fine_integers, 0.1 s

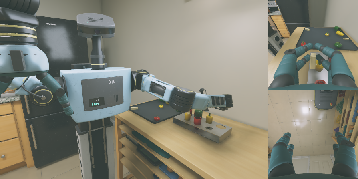R 382 -251 1219, 0 0 -100, 0 100 0, 112, tips 19 -66 131, 19 66 131, -19 66 131, -19 -66 131. L 176 535 1020, -94 -11 -33, -10 99 -3, 3, tips 19 11 129, 19 -8 129, -19 -14 131, -19 15 131. Base. Camera 717 -216 1330, -82 52 -23, 54 84 -1
38169,-25062,121878,-1,-31409,-40,11170,1858,-6584,13116,1857,6568,13122,-1857,6568,13122,-1857,-6568,13122,17573,53484,102037,766,-19055,977,285,1853,1113,12945,1857,-792,12884,-1857,-1394,13078,-1857,1503,13099,0,0,0

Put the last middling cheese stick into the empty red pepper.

38162,-25038,121880,-2,-31395,-23,11170,1858,-6583,13116,1857,6567,13123,-1857,6567,13122,-1857,-6567,13123,21922,55414,102511,908,-17904,752,290,1853,1106,12944,1857,-786,12889,-1857,-787,12880,-1857,928,12849,-3,-4,-1
